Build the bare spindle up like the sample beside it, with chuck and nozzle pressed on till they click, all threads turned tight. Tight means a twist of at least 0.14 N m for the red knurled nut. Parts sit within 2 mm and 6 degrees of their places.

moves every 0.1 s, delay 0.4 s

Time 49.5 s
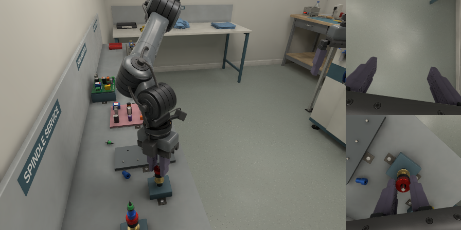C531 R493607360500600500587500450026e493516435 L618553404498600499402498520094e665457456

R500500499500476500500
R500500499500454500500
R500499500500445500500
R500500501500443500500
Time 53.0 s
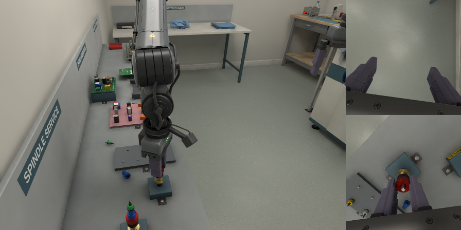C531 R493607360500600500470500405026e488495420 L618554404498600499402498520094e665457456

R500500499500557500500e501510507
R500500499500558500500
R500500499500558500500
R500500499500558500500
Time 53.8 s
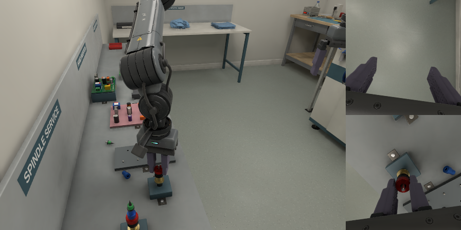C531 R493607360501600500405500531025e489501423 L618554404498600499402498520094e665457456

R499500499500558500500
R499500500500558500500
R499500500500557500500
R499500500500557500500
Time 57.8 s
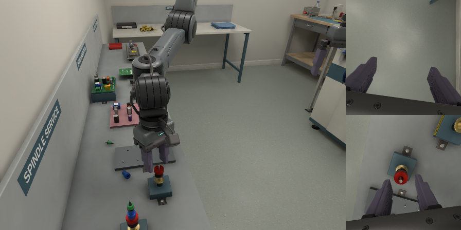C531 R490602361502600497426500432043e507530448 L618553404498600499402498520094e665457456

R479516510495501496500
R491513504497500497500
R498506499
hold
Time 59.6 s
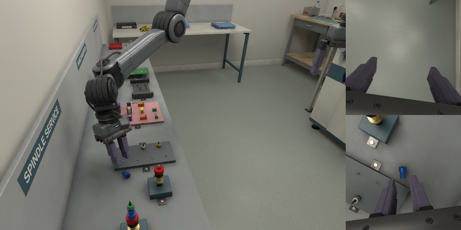C531 R464612374517597480440494420028e497530455 L618553404498600499402498520094e665457456

R500500500495470506500e498499500
R501500499495468506500e498499500
R500500499494467507500e497499500
R499500499494465507500e497499501
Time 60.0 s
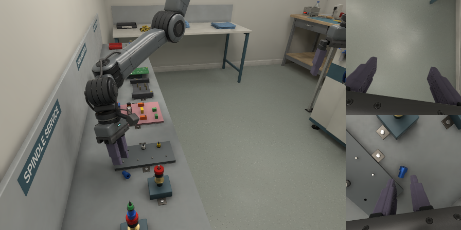C531 R463612374516597480468486406028e497530455 L618554404498600499402498520094e665457456

R500500500494464507500e497499500
R500499500494464508500e498499501
R500499500494464508500e497499501
R500500500494464507500e497499500
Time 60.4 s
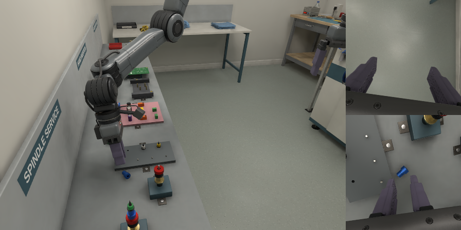C531 R463612374517597480523477405028e496530455 L618554404498600499402498520094e665457456

R500500500494464507500e497499500
R501500500494465507500e497499500
R501500500494466507500e498499500
R500500500495467507500e498499500
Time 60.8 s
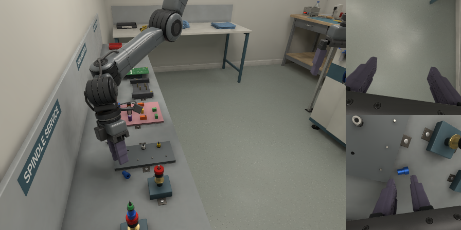C531 R463612374516597480572475435028e494529455 L618553404498600499402498520094e665457456

R500500501495469506500e497499500
R500500501495471506500e498499500
R500500501496473506500e498499500
R501500500496475505500e498499500
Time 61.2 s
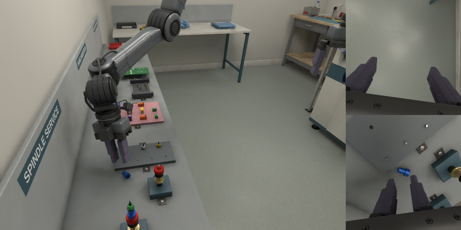C531 R464612374517597480597480484028e493529455 L618553404498600499402498520094e665457456

R500500500496477504500e498500500
R500500501497481504500
R500500500497484503500e499500500
R500500500497486502500
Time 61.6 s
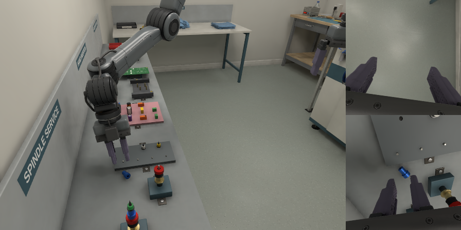C531 R464612374517597481596488525028e492529455 L618553404498600499402498520094e665457456

R501500500498489502500
R500500501499493502500e501500500
hold
R501500500500499500500
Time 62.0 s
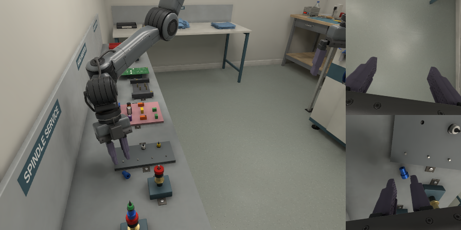C531 R464612374517597481582497557028e491528455 L618554404498600499402498520094e665457456

hold
hold
R501506498
R502513497500499500500
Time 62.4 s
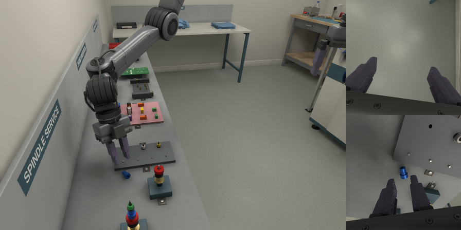C531 R464612375517597481575500567028e491528455 L618553404498600499402498520094e665457456

R503519497
R503522496
R503521496
R502516496
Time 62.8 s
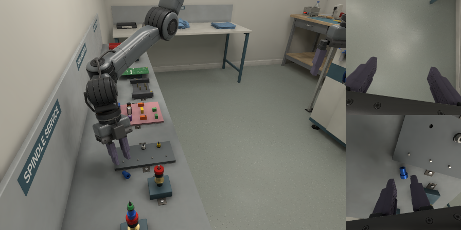C531 R464612375517597481574500567028e491528455 L618554404498600499402498520094e665457456

R502511498
R501507499
hold
hold
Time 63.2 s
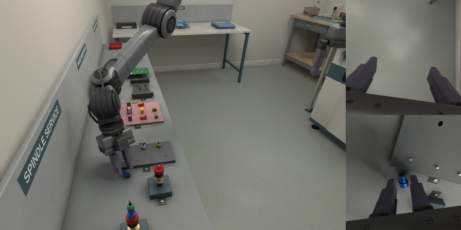C531 R465622373518597481574500568028e489525450 L618554404498600499402498520094e665457456

hold
hold
R500500500500500500472
hold
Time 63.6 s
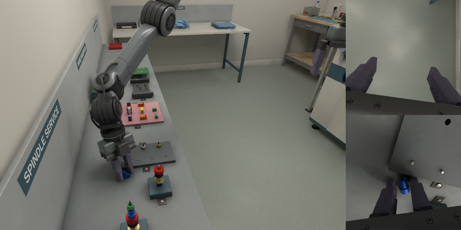C531 R466626372517597481574500568028e489523447 L618554404498600499402498520094e665457456

hold
R500500500
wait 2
R500499500
R501492500
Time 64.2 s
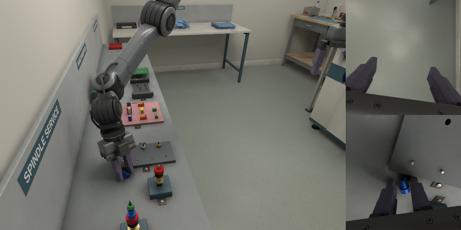C531 R466626372517597481574500568026e489523447 L618554404498600499402498520094e665457456

R502483499498498501500
R504479497490487505500
R508478494481475509500e505519538
R512480493476468513500e504518543
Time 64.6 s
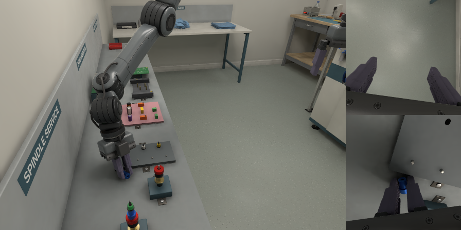C531 R466625372517597481574500568017e489523447 L618554404498600499402498520094e665457456

R516481491474467517500
R518482490474468520500
R519484490475469522500
R520485490475471525500e498503536
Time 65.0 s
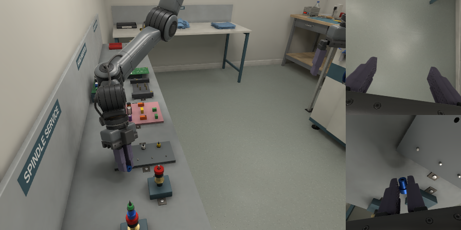C531 R468616370514593466553521582017e491529459 L618554404498600499402498520094e665457456

R520484490475473528500e499501532
R520485491476476531500e499500527
R518485491477478534500e500499521
R518486492477480536500e501500514
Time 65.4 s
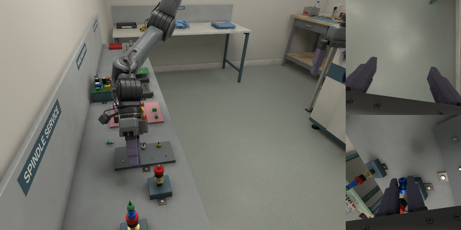C531 R476608366511578439498562579017e489534477 L618554404498600499402498520094e665457456

R517486493478483538500e503501508
R515488494479486540500e506503502
R513490494479489540500
R509492495481493538500
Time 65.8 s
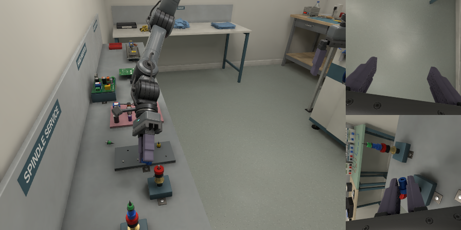C531 R484602363505558419448571548017e489534489 L618554404498600499402498520094e665457456

R506495497484496534500
R503499498489498524500
R501502499494499513500
R500502500498500505500
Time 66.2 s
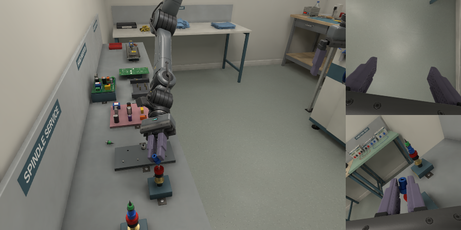C531 R492596360499526403405529509017e491535490 L618554404498600499402498520094e665457456

hold
hold
hold
R500502500501500500500
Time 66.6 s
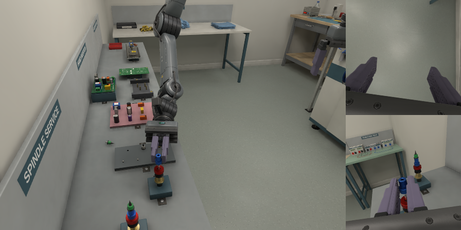C531 R493596359496510401400500504017e495536485 L618554404498600499402498520094e665457456

R500505500502500500500
R500506500502500500500
R500505500
R500504500
R500503500
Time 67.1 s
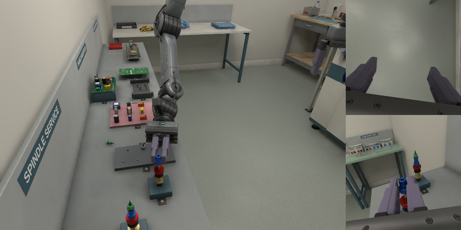C531 R493597359496511401400499504017e495536485 L618554404498600499402498520094e665457456

R500503500
R500503500
hold
hold
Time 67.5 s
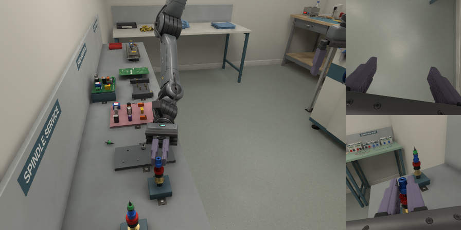C531 R493599359496513401400499504017e496536484 L618554404498600499402498520094e665457456

hold
R500502500
R500504500500500500510
R500503500500500500509
hold
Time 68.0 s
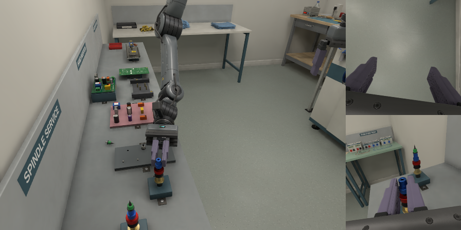C531 R493600359496513401400499504017e496537483 L618554404498600499402498520094e665457456

hold
hold
hold
R500499500
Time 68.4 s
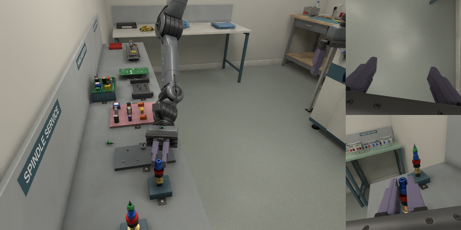C531 R493601359496512401400499504019e497537482 L618554404498600499402498520094e665457456

R500494498
R500490497
R500492498
hold
hold
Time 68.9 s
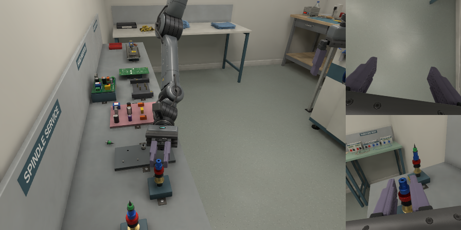C531 R493600359496513401400499504026e497537483 L618554404498600499402498520094e665457456

R500500500500500500474
hold
hold
hold
hold
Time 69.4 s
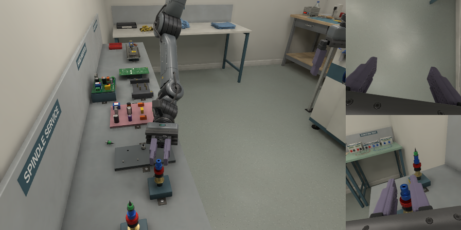C531 R493598358496513401400499504026e495536484 L618554404498600499402498520094e665457456

hold
hold
hold
R500501500
R500506502502500500500
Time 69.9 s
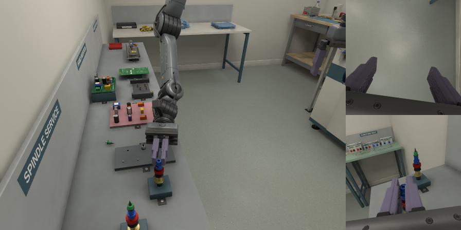C531 R493598358496513401400499504013e495536484 L618554404498600499402498520094e665457456

R500511505504500500500
R501517508505500500500
R501521510506500500500
R502522511507500500500
hold
R502521511
hold
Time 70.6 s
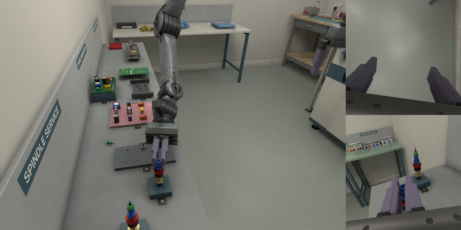C531 R493598358496513401400499504013e495536484 L618553404498600499402498520094e665457456

hold
R501514507505501500500
R500507503502501500500
R500502501500500500500
R500499499500500500500
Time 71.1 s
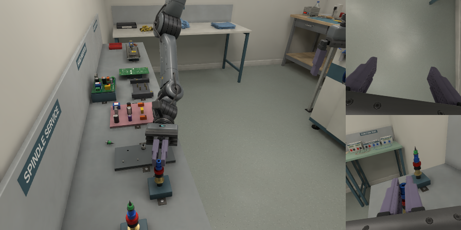C531 R493599358496513401400499504013e495536484 L618553403498600498402498520094e665457456

R500498498
R500498498499500500500
hold
hold
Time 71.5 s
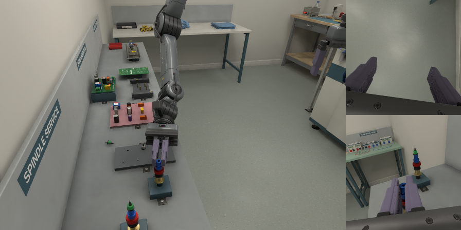C531 R493599358496513401400499504013e495536483 L618554404498600499402498520094e665457456

R500499499500500500519
R500500499
hold
hold
R500501500
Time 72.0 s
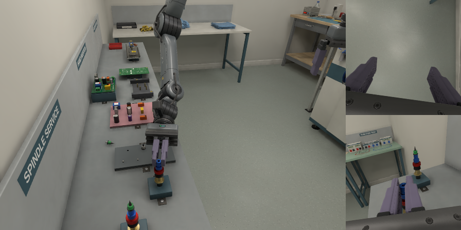C531 R493599358495513401400499504013e495536483 L618553404498600499402498520094e665457456

hold
hold
hold
R499497507501500499500e499500511
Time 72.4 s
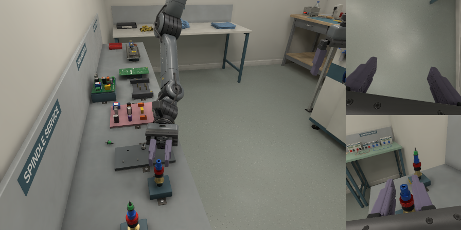C531 R493598358495513401400499504032e495536483 L618553404498600499402498520094e665457456

R498494515502501494500
R495496518505504479500
R492499517508507464500
R488501516510510457500
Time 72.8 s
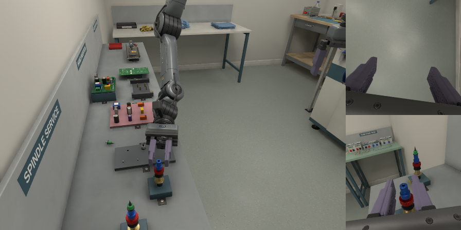C531 R493599358495513401400499504032e495536483 L618553404498600499402498520094e665457456

R486503518511513455500
R484504518511516455500e507499521
R483505518511518456500e509500516
R482506518511520458500e509501512
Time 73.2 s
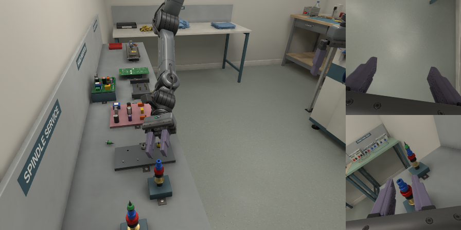C531 R491597365495522403405529511032e493535494 L618553404498600499402498520094e665457456

R481506519512522459497e510502509
R481506519511524461500
R481505519511527462500
R480506519511529463500
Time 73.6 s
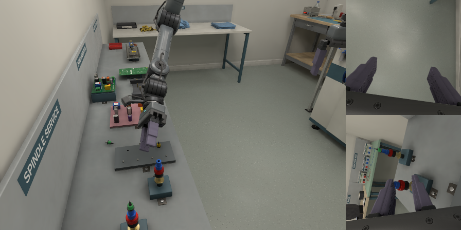C531 R483599374495545411457580543032e495534503 L618553404498600499402498520094e665457456

R480506519511530465500
R480506519512532467500e514506488
R480506519512534469500e515507483
R481506519511536471500e514506480
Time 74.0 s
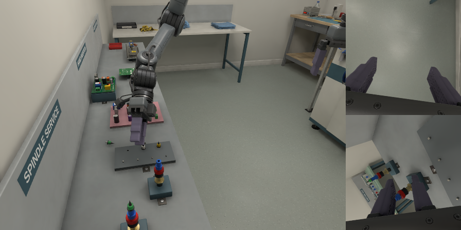C531 R475601382495561421518578560032e500536506 L618554404498600499402498520094e665457456

R480506519512537472500e513506477
R481506518512539474500e513505472
R481506517512541476500e514504470
R483506518512542479500
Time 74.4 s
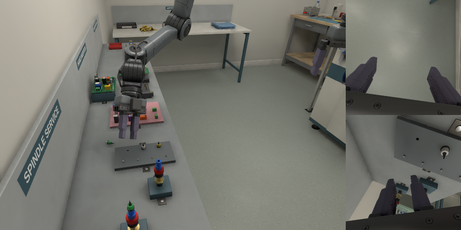C531 R465604391495579438583537541029e506538501 L618553404498600499402498520094e665457456

R483506517512543481500
R484505516513545483500
R485505515513546485500
R486505514513547488500
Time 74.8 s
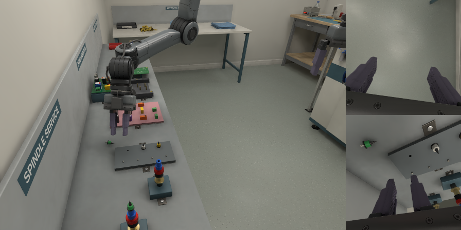C531 R456607399496590457599498486029e512540490 L618553404498600499402498520094e665457456

R488505513514547491500
R491504510513544494500
R494504507511537497500
R497505504507525499500
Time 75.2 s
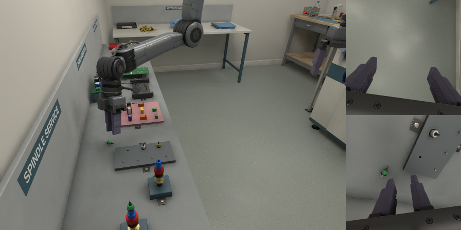C531 R450609407497597478564485425029e516540478 L618554404498600499402498520094e665457456

R498505502504513500500
R499503501502505500500
hold
R501500500
